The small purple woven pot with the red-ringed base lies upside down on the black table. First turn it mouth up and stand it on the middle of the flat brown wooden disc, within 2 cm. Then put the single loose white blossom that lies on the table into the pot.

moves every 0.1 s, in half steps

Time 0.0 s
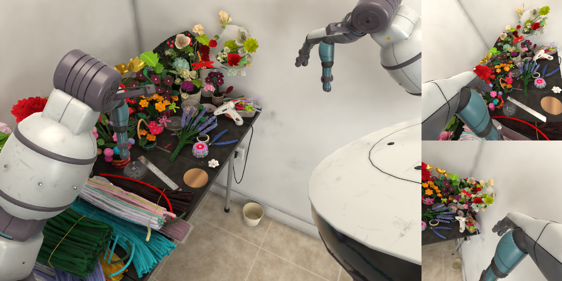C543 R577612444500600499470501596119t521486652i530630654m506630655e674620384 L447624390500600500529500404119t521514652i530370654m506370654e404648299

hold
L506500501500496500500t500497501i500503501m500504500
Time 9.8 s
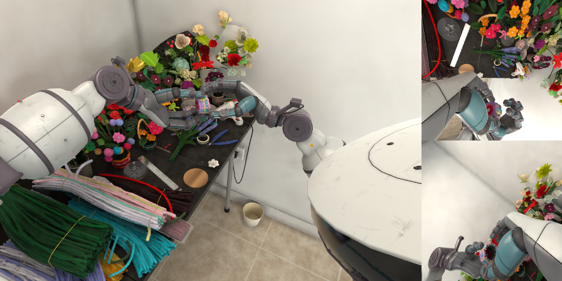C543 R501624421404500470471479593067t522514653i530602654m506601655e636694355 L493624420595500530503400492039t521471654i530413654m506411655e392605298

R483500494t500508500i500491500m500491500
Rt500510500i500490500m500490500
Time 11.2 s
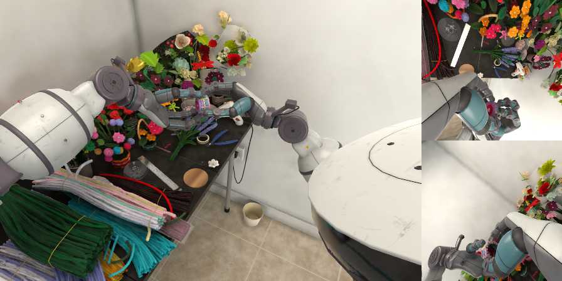C543 R499624421404500471471479593041t522526653i530587654m506589654e634695355 L493624420595500530503400492041t522473654i530411655m505410655e392605297

R504500501500500498500 L494498499500500502500t500501500i500499500m500499500
R510498503501500494500i500495499m500496499 L485498496501502508500t500501500i500499500m500499500
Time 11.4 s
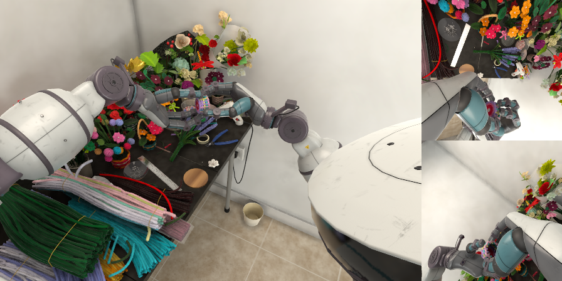C543 R499624421404501470471479593040t522527653i530587654m506588655e634695355 L492624420595501530503400492043t522473654i530410655m505409655e392605297

R521502503504500485500 L470496490500506516500t500505500i500495500m500495500
R532512500506502473500 L451494480500508528500t500508499i500492500m500492499
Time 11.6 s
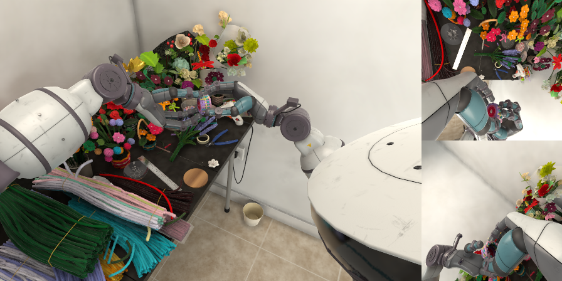C543 R501624421405505471470480593039t522527653i530587654m506588654e636693357 L490624419596505528508401491046t522475654i530409655m505408655e392604297

R529526494509502464500 L436492470499510536500t500510499i500489500m500491499
R514534486511502462500 L432490463499512540500t500510499i500490500m500491499e493458479
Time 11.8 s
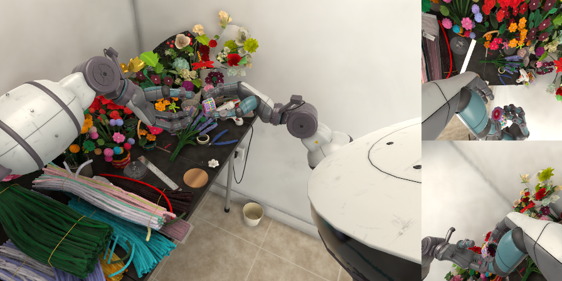C543 R504627421406517472469481593039t522528653i530587654m506587654e642690359 L483624417595517525519402491058t522481653i530402655m505402655e391600294

R495542478509502462500t500508498i500494499m500496499 L436490458499514540500t500507500i500494500m500495500e493458475
R485544478509502460500 L438490456499514540500i500498500e495458476
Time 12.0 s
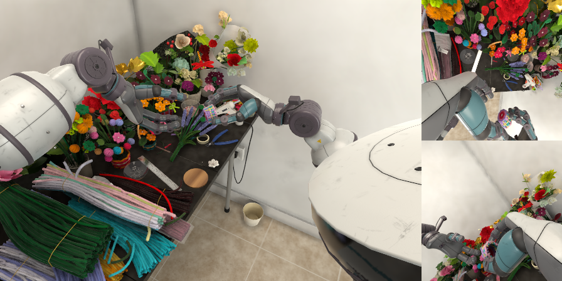C543 R504632419408530473467482593038t522528653i530586654m506587654e644687361 L477623412593529521532406490069t521486653i530397655m505397654e390596292

R481542478509502460500 L443490451499512540500
R479540477511502460500e488474534 L447490449499512540500
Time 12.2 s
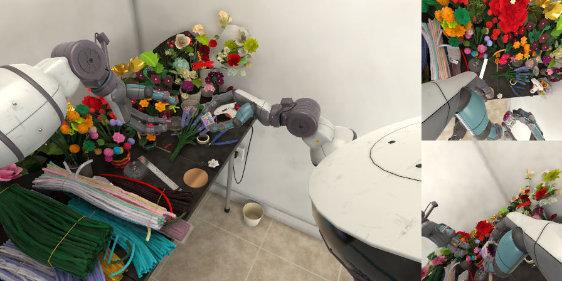C543 R503636417413542475465483592037t522528653i530586654m506587654e644684363 L470622407589542518544411488071t521488653i530396655m505397655e390592289

R479544477511502460500 L450492444499512540500
R477542479511502460500 L452492444499514540500
